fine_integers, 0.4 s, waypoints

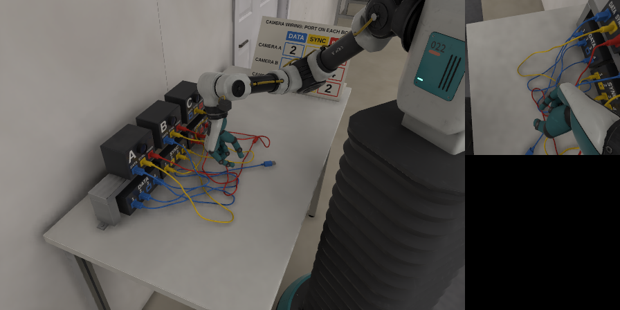R 326 -337 94, -57 33 -75, 80 4 -59, 11, tips 15 28 124, 15 64 126, 6 44 74, -10 40 66, -22 39 59. Base. Camera 699 352 722, -37 -70 -62, -89 46 1
32634,-33677,9352,-17912,-16597,2687,1086,1491,2823,12448,1527,6432,12563,624,4386,7402,-993,4010,6581,-2154,3931,5934,0,0,0

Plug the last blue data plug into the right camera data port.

29973,-35848,10084,-13270,-20289,2470,1108,1492,2813,12449,1509,6488,12571,632,4317,7346,-995,4013,6585,-2093,3929,5880,10,2,2
